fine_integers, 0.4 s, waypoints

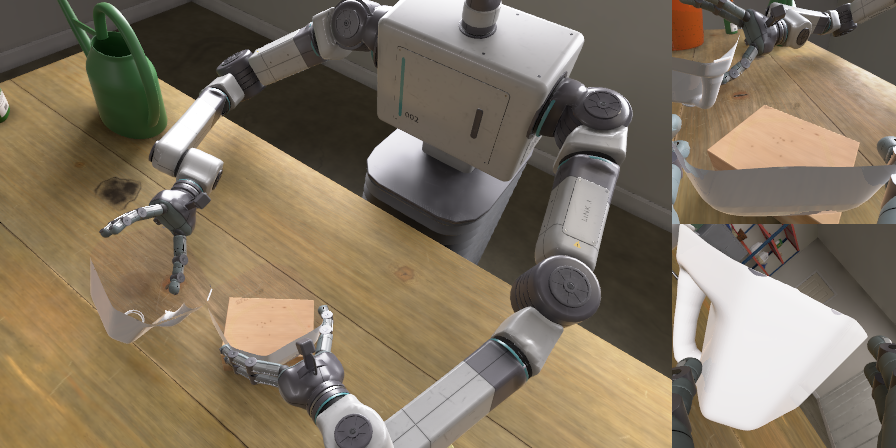R 734 -220 135, 90 43 4, 22 -53 82, 126, tips 0 -75 145, 12 74 147, -12 74 147. L 686 33 113, -35 -88 -31, -93 37 0, 126, tips 0 83 141, 12 -84 141, -12 -82 142. Camera 970 293 797, -57 -36 -74, -61 79 8
73423,-21969,13547,14928,12603,19653,12610,0,-7526,14512,1152,7380,14684,-1151,7380,14684,68595,3300,11264,11030,-16354,8039,12610,0,8257,14080,1151,-8422,14063,-1152,-8157,14216

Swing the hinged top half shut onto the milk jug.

73465,-22028,17433,11862,14563,18230,12610,0,-7444,14610,1151,7371,14690,-1152,7371,14690,68534,3301,11255,11050,-16344,8068,12610,0,7666,14367,1151,-7688,14420,-1152,-7670,14447
